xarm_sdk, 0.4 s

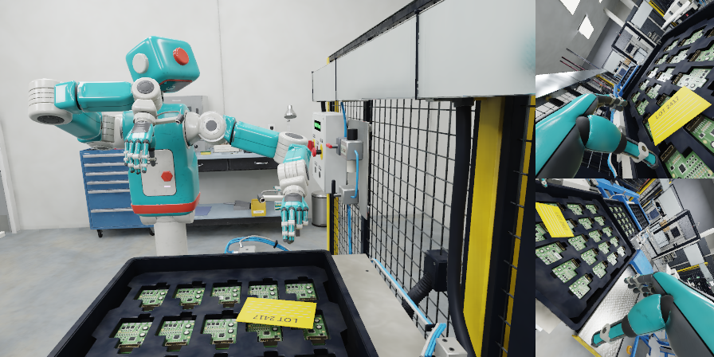R 296 48 269, 0 0 -100, 100 0 0, 63, tips 10 -8 81, 14 69 82, 3 70 83, -8 70 80, -19 69 68. L 399 328 138, 43 -4 -90, -90 9 -43, 63, tips 10 7 81, 15 -66 83, 4 -66 83, -7 -27 44, -15 -26 40. Camera 1040 282 389, -98 1 -21, 2 100 -3
right.set_servo_cartesian([296.5, 47.6, 269.2, -179.8, 0.1, 90.0])
right.set_gripper_position(850)
right.move_thumb(9.8, -7.6, 81.3)
right.move_index(13.9, 69.4, 82.1)
right.move_middle(2.6, 69.8, 82.7)
right.move_ring(-8.3, 70.1, 80.3)
right.move_little(-18.6, 68.6, 67.6)
left.set_servo_cartesian([399.3, 327.9, 138.2, -154.7, 0.4, -95.7])
left.set_gripper_position(848)
left.move_thumb(10.3, 7.5, 81.0)
left.move_index(15.4, -65.8, 82.7)
left.move_middle(4.3, -65.6, 82.6)
left.move_ring(-6.9, -26.8, 43.6)
left.move_little(-14.6, -25.9, 39.6)

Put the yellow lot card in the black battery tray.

right.set_servo_cartesian([296.5, 47.6, 269.1, -179.8, 0.1, 90.0])
left.set_servo_cartesian([389.8, 332.2, 167.6, -155.6, -0.2, -96.3])
left.set_gripper_position(813)
left.move_thumb(10.4, 5.3, 81.5)
left.move_index(15.3, -65.9, 82.6)
left.move_middle(4.2, -66.0, 82.4)
left.move_ring(-6.9, -26.8, 43.4)
left.move_little(-14.4, -25.9, 39.6)
